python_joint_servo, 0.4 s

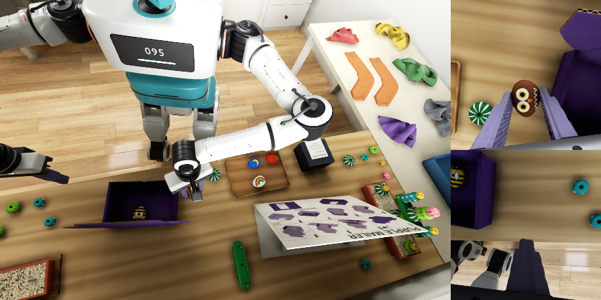R joints 83 65 -84 105 95 -85 35, 435 -290 132, -2 17 -98, 9 -98 -17, 0. L joints 100 31 -109 110 -94 75 -70, 438 121 102, 12 5 -99, 52 -85 2, 43. Torso joints 317. Base. Camera 589 163 819, -41 8 -91, -5 99 11
right.servo_j([1.445, 1.132, -1.461, 1.840, 1.664, -1.486, 0.603])
right.gripper.move(0.000)
left.servo_j([1.739, 0.541, -1.905, 1.915, -1.646, 1.313, -1.216])
left.gripper.move(0.043)
torso.move(0.317)
base.move(0.000, 0.000, 0.000)

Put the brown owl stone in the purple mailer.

right.servo_j([1.444, 1.132, -1.461, 1.839, 1.665, -1.484, 0.601])
left.servo_j([1.690, 0.234, -1.863, 1.566, -1.618, 1.292, -1.600])
left.gripper.move(0.032)
